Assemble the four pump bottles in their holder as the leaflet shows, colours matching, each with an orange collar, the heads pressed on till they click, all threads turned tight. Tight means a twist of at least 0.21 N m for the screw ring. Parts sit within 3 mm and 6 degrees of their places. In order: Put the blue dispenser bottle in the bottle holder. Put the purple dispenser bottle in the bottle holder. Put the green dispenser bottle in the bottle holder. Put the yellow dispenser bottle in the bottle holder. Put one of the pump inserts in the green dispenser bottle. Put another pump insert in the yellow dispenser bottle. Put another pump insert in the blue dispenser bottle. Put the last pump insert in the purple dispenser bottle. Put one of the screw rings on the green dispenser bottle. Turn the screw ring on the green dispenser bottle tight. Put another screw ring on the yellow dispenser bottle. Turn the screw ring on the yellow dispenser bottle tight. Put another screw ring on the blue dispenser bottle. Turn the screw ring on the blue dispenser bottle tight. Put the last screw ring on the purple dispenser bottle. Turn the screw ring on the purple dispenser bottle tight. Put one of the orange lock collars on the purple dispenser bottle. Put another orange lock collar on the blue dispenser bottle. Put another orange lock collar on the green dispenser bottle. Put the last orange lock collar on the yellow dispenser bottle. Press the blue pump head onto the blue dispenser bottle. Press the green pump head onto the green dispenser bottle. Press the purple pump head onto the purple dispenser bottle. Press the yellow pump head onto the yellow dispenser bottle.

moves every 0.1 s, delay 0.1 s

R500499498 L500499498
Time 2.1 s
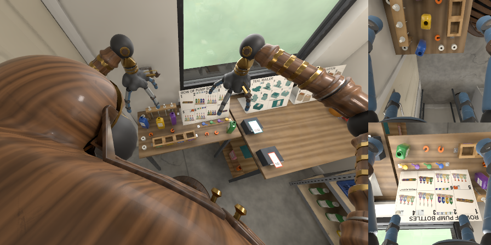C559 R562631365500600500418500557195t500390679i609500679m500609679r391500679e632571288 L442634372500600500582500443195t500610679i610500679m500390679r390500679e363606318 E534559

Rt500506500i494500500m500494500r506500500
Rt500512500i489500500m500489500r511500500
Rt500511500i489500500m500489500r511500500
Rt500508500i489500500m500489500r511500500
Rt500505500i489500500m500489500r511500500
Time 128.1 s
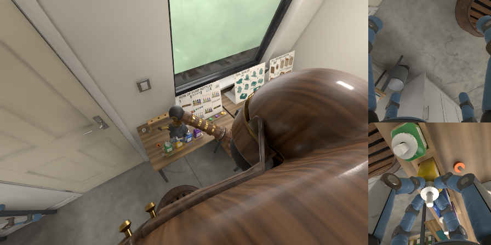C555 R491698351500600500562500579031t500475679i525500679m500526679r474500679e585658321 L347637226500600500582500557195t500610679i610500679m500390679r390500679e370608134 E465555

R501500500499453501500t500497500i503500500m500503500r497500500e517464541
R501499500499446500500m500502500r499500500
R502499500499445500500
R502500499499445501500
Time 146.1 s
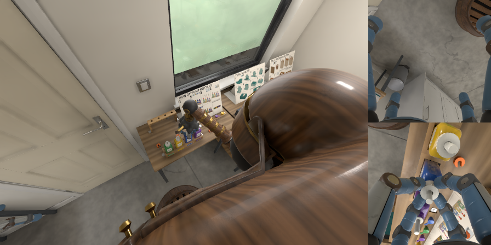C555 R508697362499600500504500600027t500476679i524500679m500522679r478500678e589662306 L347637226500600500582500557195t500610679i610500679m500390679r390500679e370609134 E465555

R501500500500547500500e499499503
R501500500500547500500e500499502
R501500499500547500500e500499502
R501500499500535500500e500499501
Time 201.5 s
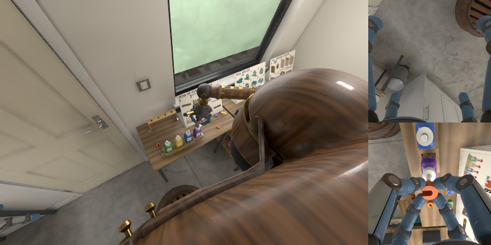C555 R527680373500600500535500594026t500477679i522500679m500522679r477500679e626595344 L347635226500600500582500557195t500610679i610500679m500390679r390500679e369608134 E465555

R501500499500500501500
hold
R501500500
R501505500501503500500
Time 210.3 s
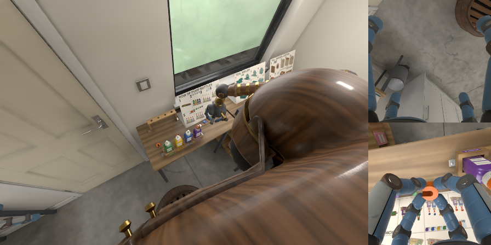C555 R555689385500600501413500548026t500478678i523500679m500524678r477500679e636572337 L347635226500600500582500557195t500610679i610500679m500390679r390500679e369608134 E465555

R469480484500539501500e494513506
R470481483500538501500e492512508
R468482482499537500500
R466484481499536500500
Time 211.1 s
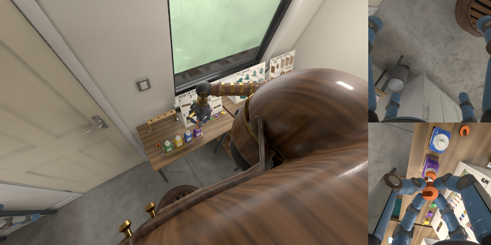C555 R526674371501600500499500600026t500478678i523500679m500524678r477500679e626588347 L347635226500600500582500557195t500610679i610500679m500390679r390500679e369608134 E465555

R461508478500518501500e467528520
R475516485500512501500e478525510
R489518492500507501500
R497511497
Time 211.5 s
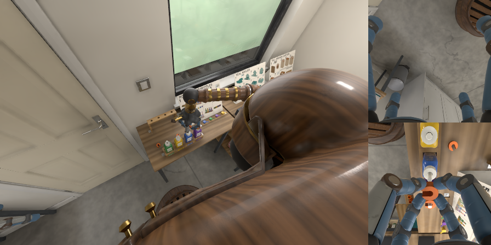C555 R509678362501600500529500596026t500478678i523500679m500524678r477500679e613599355 L347635226500600500582500557195t500610679i610500679m500390679r390500679e370608134 E465555

hold
R501499500500500500500
R501499500
hold
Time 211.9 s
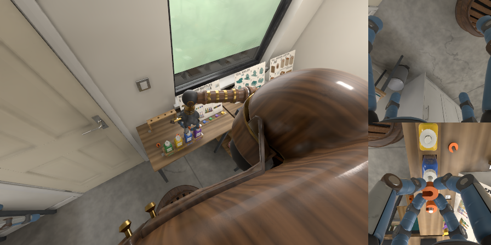C555 R508680361500600500530500595026t500478678i523500679m500524678r477500679e612601355 L347635226500600500582500557195t500610679i610500679m500390679r390500679e369608134 E465555

R501500499
hold
R502500499
hold
hold
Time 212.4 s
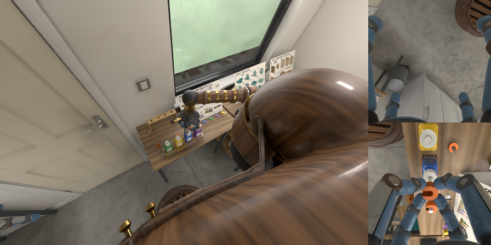C555 R508680361500600500530500595026t500478678i523500679m500524678r477500679e612601355 L347635226500600500582500557195t500610679i610500679m500390679r390500679e369608134 E465555

R501506500499501499500i489499494m500490495r512501494
R500513500498502499500
R500515500499502499500
R500514499
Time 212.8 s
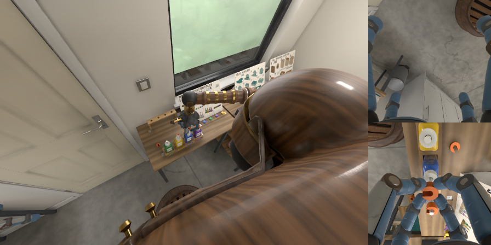C555 R509683362501600499532501595026t500478678i523500678m500524678r477500679e611603355 L347635226500600500582500557195t500610679i610500679m500390679r390500679e369608134 E465555

R501513499
R501512499
R501510499
R501508499
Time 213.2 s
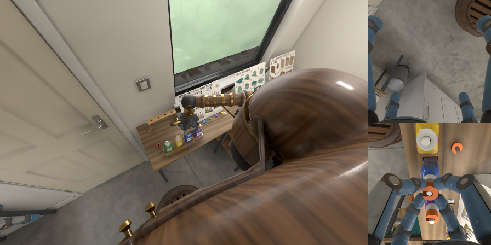C555 R509689361502600499533501595026t500478678i523500678m500524678r477500679e610606354 L347635226500600500582500557195t500610679i610500679m500390679r390500679e369608134 E465555

hold
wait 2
Rt500506497i492500496m500492496r509501495
Rt500502499i497500499m500497499r503500499
R501500500t500499500i501500500m500501500r499500500
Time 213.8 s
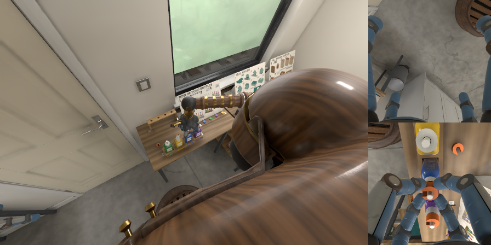C555 R509691361502600499533501595027t500478678i523500678m501524678r477500679e610607354 L347635226500600500582500557195t500610679i610500679m500390679r390500679e369608134 E465555

Rt500498500i501500500m500501500r499500500
Rt500498500i502500500m500502500r498500500
Rt500498500i502500500m500502500r498500500
Rt500494500i506500500m500506500r494500500
Rt500494500m500505500
Rm500503500
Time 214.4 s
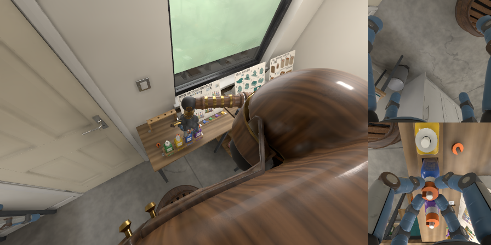C555 R509691362502600499533501595035t500473678i527500678m500528679r473500679e610607354 L347635226500600500582500557195t500610679i610500679m500390679r390500679e369608134 E465555

Rr498500500
hold
hold
R501489499t500494500i506500500m500506500r494500500e500492504
R499477499t500488500i512500500m500511500r489500500
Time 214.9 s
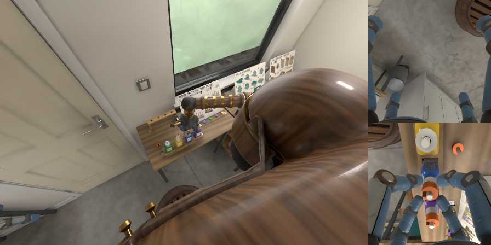C555 R509691362502600499533501595042t500469678i531500679m500531679r469500679e610607354 L347635226500600500582500557195t500610679i610500679m500390679r390500679e369608134 E465555

R491471498500499500500r490500500
R480472496500498500500
R464478494500497500500e465499526
R451486492500496500500e451503531
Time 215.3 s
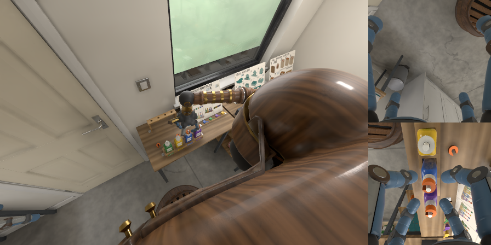C555 R504680361501600499531501595064t500458679i542500679m500541679r459500679e607603358 L347635226500600500582500557195t500610679i610500679m500390679r390500679e369608134 E465555

R445495490500495500500e443507530
R445504490500494501500e442509524
R446513490500493501500
R449520490501492501500
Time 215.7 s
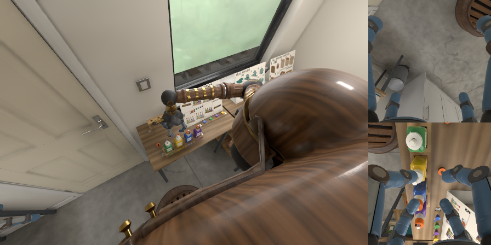C555 R481678357502600499524501597065t500457679i543500679m500542679r458500679e584605371 L347635226500600500582500557195t500610679i610500679m500390679r390500679e370608134 E465555

R453528491501492502500
R458535492501492502500e457517501
R465543494501493502500e464517498
R472549495501495502500e471520494
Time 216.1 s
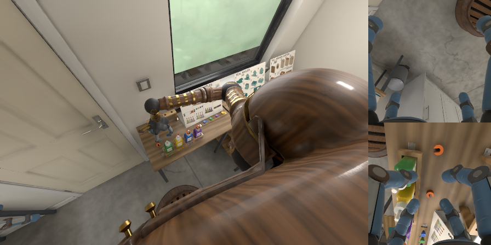C555 R460690354502600499513500599065t500457679i543500679m500542679r458500679e561613374 L347635226500600500582500557195t500610679i610500679m500390679r390500679e370608134 E465555

R481551497500496502500e480523490
R489548498500497502500e487521489
R496539499501498502500e493517491
R500528500e498512493
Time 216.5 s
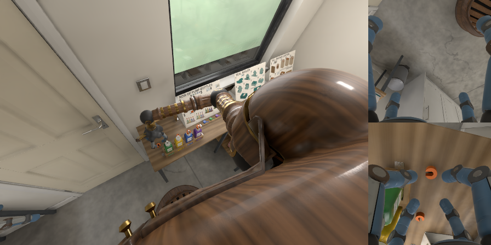C555 R450711352501600499506501600065t500457679i543500679m500542679r458500679e550621371 L347635226500600500582500557195t500610679i610500679m500390679r390500679e370608134 E465555

R502515500
hold
hold
hold
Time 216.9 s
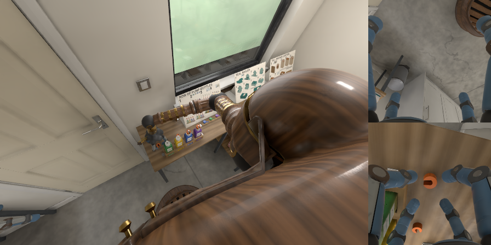C555 R449719352500600500505500600065t500457679i543500679m500542679r458500679e550625369 L347635226500600500582500557195t500610679i610500679m500390679r390500679e370608134 E465555

hold
hold
R502499501
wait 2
R501500500
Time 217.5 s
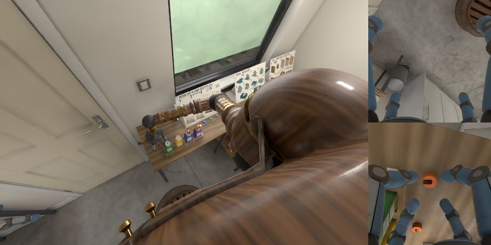C555 R450719352500600500505500600065t500457679i543500679m500542679r458500679e550624369 L347635226500600500582500557195t500610679i610500679m500390679r390500679e370608134 E465555

hold
R501501500t500502500i498500500m500498500r503500500
R501507500t500504500i496500500m500496500r505500500
R501514499500501500500t500504500i496500500m500496500r505500500
R501517499t500504500i496500500m500496500r505500500
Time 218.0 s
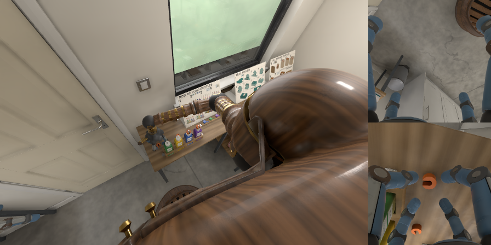C555 R449721353500600500506500600059t500460678i540500679m500540679r461500679e550625369 L347635226500600500582500557195t500610679i610500679m500390679r390500679e370608134 E465555

R501517500t500504500i496500500m500496500r505500500
R501514500t500504500i496500500m500496500r505500500
R502510499t500504500i495500500m500495500r505500500
Rt500504500i495500500m500495500r505500500e497500500
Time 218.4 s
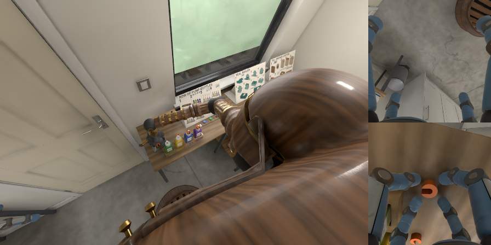C555 R449728352500600500506500600050t500465678i536500679m500535679r467500679e549629366 L347635226500600500582500557195t500610679i610500679m500390679r390500679e370608134 E465555

R501501500t500504500i495500500m500495500r505500500
Rt500504500i495500500m500495500r506500500
Rt500504500i495500500m500495500r506500499
Rt500504500i495500500m500495500r506500499
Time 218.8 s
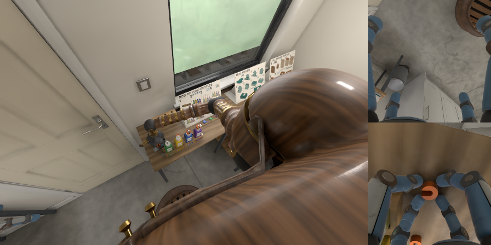C555 R449729352500600500506500600039t500471678i530500679m500529679r473500679e549629366 L347635226500600500582500557195t500610679i610500679m500390679r390500679e370608134 E465555

Rt500504500i495500500m500495500r505500500
Rt500504500i495500500m500495500r504500500
Rt500504500i499500500m500495500r499500500
Rt500504500i500500499m500500499
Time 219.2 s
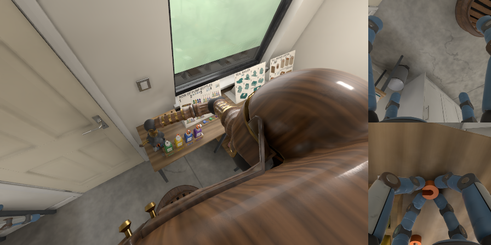C555 R449729353500600500506500600028t500476679i526500680m500524680r477500679e549629366 L347635226500600500582500557195t500610679i610500679m500390679r390500679e370608134 E465555

Rt500501499i495500498m500496498r505500498
Rt500504497i490500495m500491495r510500496
Rt500506496i486500494m500486494r513500494
R501497499t500507496
R501486499
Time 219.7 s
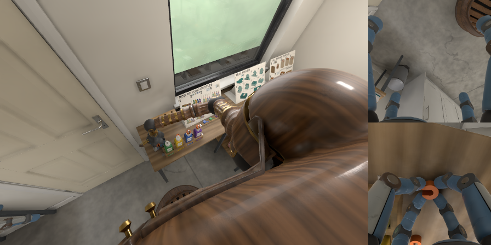C555 R449729352500600500506500600026t500477678i525500679m500523679r479499679e549629366 L347635226500600500582500557195t500610679i610500679m500390679r390500679e370608134 E465555

R502472500500501500500
R504458499500502500500e504483511
R506447498500503500500r512501494e506479513
R509441496500505499500e509479512
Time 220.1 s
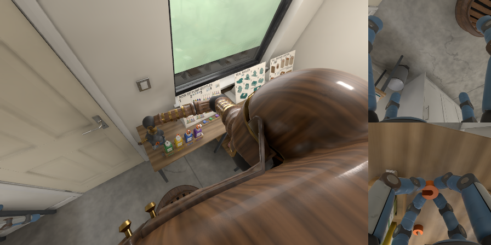C555 R450718352500600500508500600026t500477678i524500679m500522679r479499678e551625369 L347635226500600500582500557195t500610679i610500679m500390679r390500679e370608134 E465555

R514440494500507499500e511481510
R520442490499507499500e515482508
R526447487499507499500e519484506
R534457483500506499500e525488502
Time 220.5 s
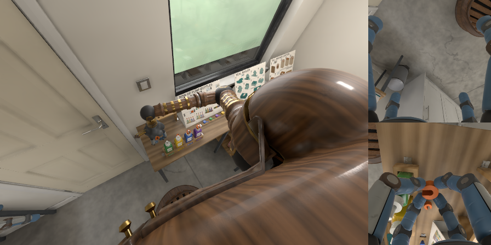C555 R454695350500600501515499599026t500477678i525500679m500523679r479499678e557616373 L347635226500600500582500557195t500610679i610500679m500390679r390500679e370608134 E465555

R539470481500505499500e529492499
R533487484499503499500e525497496
R523502489e517502495
R512505494
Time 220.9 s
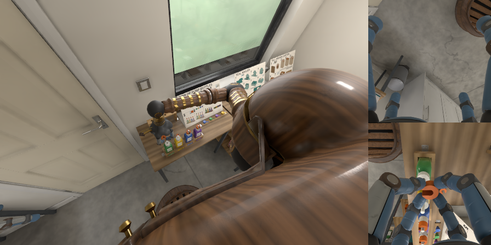C555 R469679342499600501523500597026t500477678i525500679m500523679r479499678e569613373 L347635226500600500582500557195t500610679i610500679m500390679r390500679e370608134 E465555

hold
hold
hold
R503507499500503499500
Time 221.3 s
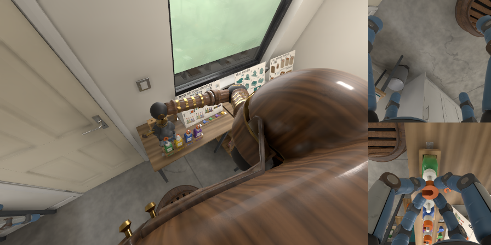C555 R472680341500600500524500597026t500477678i525500679m500523679r479499678e571613372 L347635226500600500582500557195t500610679i610500679m500390679r390500679e370608134 E465555

R503513499501506498500
R502515500
R501514500t500506497m501488494
R502513500
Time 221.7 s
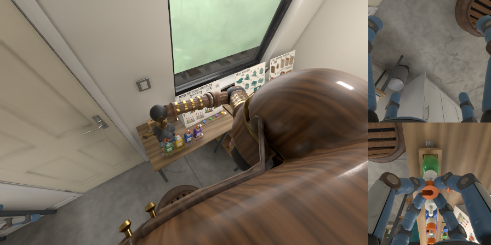C555 R472685341502600501529499596026t500477678i525500679m500523679r479499678e570616370 L347635226500600500582500557195t500610679i610500679m500390679r390500679e370608134 E465555

R502512500
R501511500
R501509499e500501500
hold
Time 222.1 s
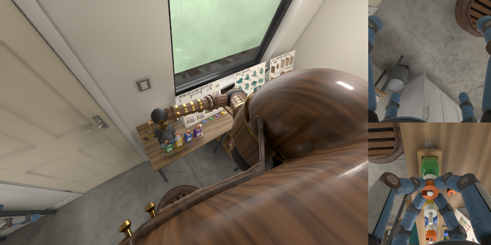C555 R472690341502600501529499596026t500477678i525500679m501523679r479500678e571618369 L347635226500600500582500557195t500610679i610500679m500390679r390500679e370608134 E465555

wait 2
Rt500505498i491501496m501491496r509501496
Rt500502500i497500499m500497499r503500499
Rt500499500i501500500m500501500r499500500
Rt500499500i501500500m500501500r499500500
Rt500498500i502500500m500502500r498500500
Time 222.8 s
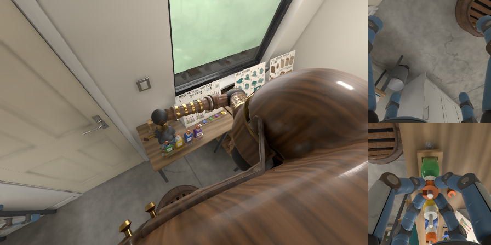C555 R472691341502600501529499596029t500476678i526500679m501524679r477500679e571618369 L347635226500600500582500557195t500610679i610500679m500390679r390500679e370608134 E465555

Rt500497500i502500500m500502500r498500500
Rt500494500i505500500m500507500r493500500
Rr493500500
hold
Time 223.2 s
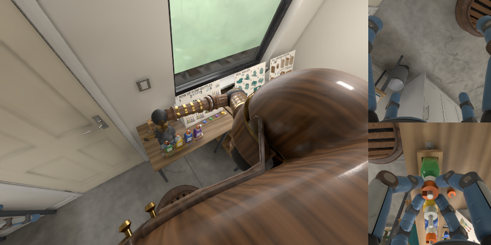C555 R472692341502600501529499596038t500471678i529500679m501528679r473500679e571618369 L347635226500600500582500557195t500610679i610500679m500390679r390500679e370608134 E465555

Rm499502500
hold
hold
R502489500500499500500t500494501i505500500m500506500r494500500
R503477502500497500500t500489501i511500500m500511500r488500500
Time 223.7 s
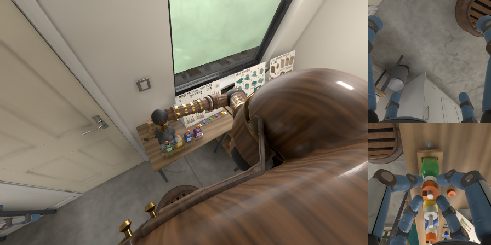C555 R472691341502600501528499596043t500469678i532500679m500532679r469500679e571618369 L347635226500600500582500557195t500610679i610500679m500390679r390500679e370608134 E465555

R507474512499492500500
R512477524498487500500t500495500
R518486536496479499500e521468508 L502499500
R522495543495471499500e523465507
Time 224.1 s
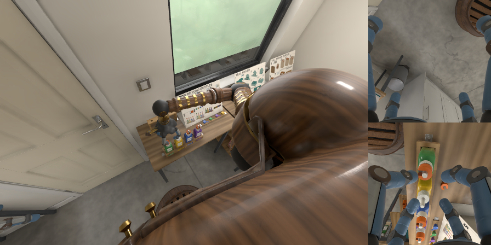C555 R476681348502600499513501599064t500458679i542500679m500542679r458500679e575611372 L347635226500600500582500557195t500610679i610500679m500390679r390500679e370608134 E465555

R521504542495467500500e520471504
R518510536495466500500e514479503
R516514532495466500500e507484503
R513519527494465501500e501480506
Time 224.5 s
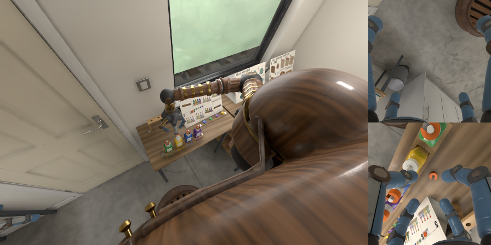C555 R484683365505600493464508593064t500458679i542500679m500542679r457500679e583598374 L347635226500600500582500557195t500610679i610500679m500390679r390500679e369608134 E465555

R512525523494464502500e496485506
R509533518494464503500e493499503
R506542510493464503500e488512501
R503546504494469503500e485517500
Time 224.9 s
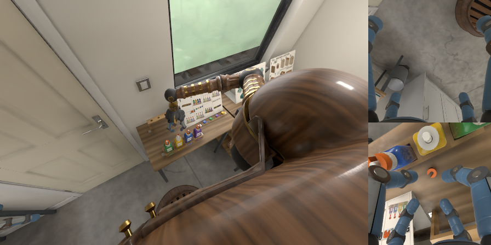C555 R488696374508599486421515559064t500458679i542500679m500542679r457500679e582593376 L347635226500600500582500557195t500610679i610500679m500390679r390500679e370608134 E465555

R501543501496477503500
R501537500498484502500
R501532499499489502500
R501522499499494501500
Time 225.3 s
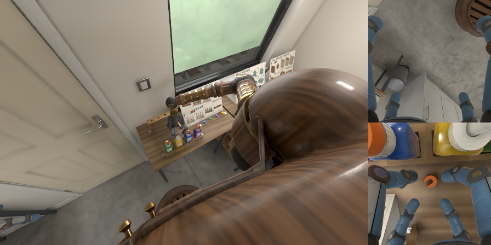C556 R489713374510598482406515532064t500458679i542500679m500542679r457500679e577601375 L347635226500600500582500557195t500610679i610500679m500390679r390500679e370608134 E465555

R502509500
hold
R501499499
hold
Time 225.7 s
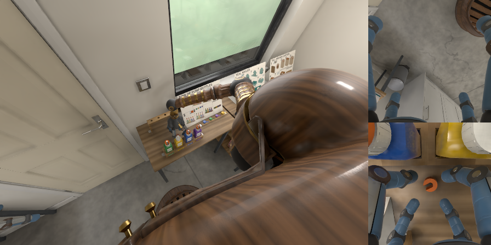C555 R489719374510598482405515526064t500458679i542500679m500542679r457500679e575605374 L347635226500600500582500557195t500610679i610500679m500390679r390500679e370608134 E465555

hold
R501507500501500500500t500504500i496500500m500496500r503500500
R500515500t500506500i494500500m500494500r505500500e494506499
R500518499t500506500i494500500m500494500r505500500e493508499
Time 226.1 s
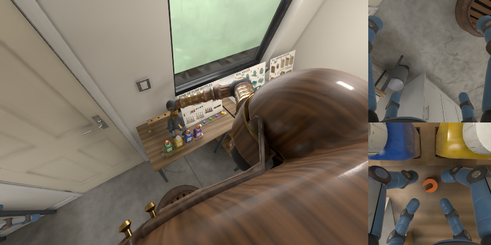C555 R489721374510598483405515526060t500460679i541500679m500540679r459500679e575605374 L347635226500600500582500557195t500610679i610500679m500390679r390500679e370608134 E465555

R500516500501500501500t500506500i494500500m500494500r505500500e495509498
R501514499t500506500i494500500m500494500r505500500
R501510499t500506500i494500500m500494500r505500500
Rt500506500i494500500m500494500r505500500
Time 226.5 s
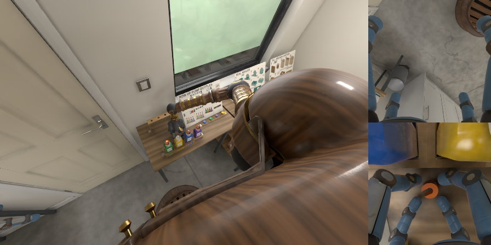C555 R488728374509598483405514527044t500468679i533500679m500532679r465499679e573609373 L347635226500600500582500557195t500610679i610500679m500390679r390500679e370608134 E465555

Rt500506499i494500499m500495500r505501500
Rt500506499i493500499m500495500r505501500
Rt500505500i494500500m500495500r504501500
Rt500504500i495500500m500496500r504501500
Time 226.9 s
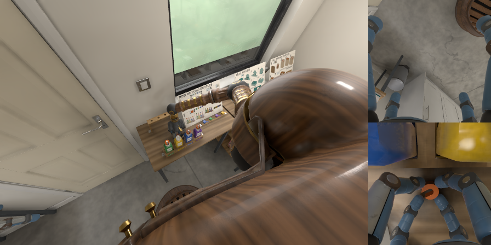C555 R488728375509598484405513527030t500476678i526500679m501526679r472499678e573609373 L347635226500600500582500557195t500610679i610500679m500390679r390500679e370608134 E465555

Rt500499500i499500500m499501500r504501501
Rr504500500
Rm500501500r505500500
Rt500502499i497500498m500499499r501500499
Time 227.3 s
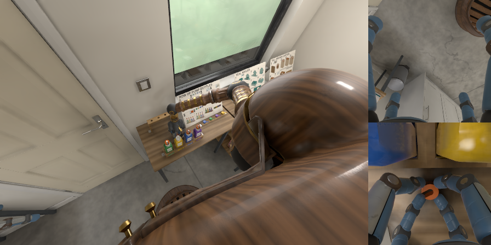C555 R488728375509598484405513527030t500476679i525500679m500525678r477500679e573609373 L347635226500600500582500557195t500610679i610500679m500390679r390500679e370608134 E465555

Rt500505498i492500496m500494497r505500497
Rt500508496i488500494m500490495r509500495
Rt500508496i487500494m500489495r511500494
R501498499t500507497r510500495
R501489499500502500500
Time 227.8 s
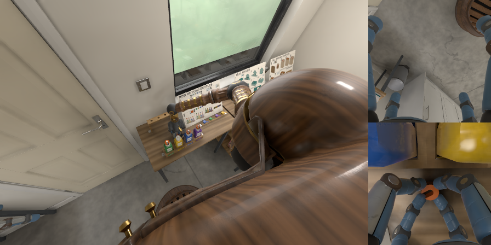C555 R488729374509598484405514527026t500478678i523500678m500524677r478500678e573609373 L347635226500600500582500557195t500610679i610500679m500390679r390500679e370608134 E465555

R501476500501505500500
R501464500502513499500e511482504
R502457499503522498500
R502458498504529498500
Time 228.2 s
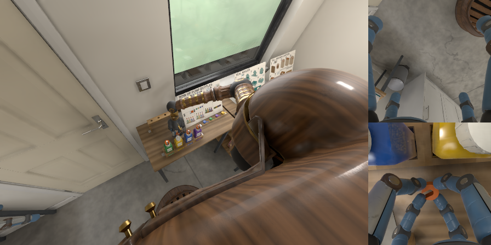C556 R488719374508598484408514536026t500478678i523500678m500524677r478500677e576605374 L347635226500600500582500557195t500610679i610500679m500390679r390500679e370608134 E465555

R502464497504533499500
R502469496504536499500e518498494
R502471494504539499500e516500493
R502472493504541499500e517504491
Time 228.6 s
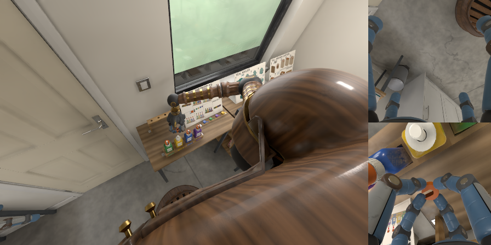C555 R489705374504599488431512571026t500478678i523500678m500524677r478500677e585601372 L347635226500600500582500557195t500610679i610500679m500390679r390500679e370608134 E465555

R502474492503541500500e516508489
R502475490502541501500e517511487
R502474487502542501500e515513486
R503474482501542501500e514516485
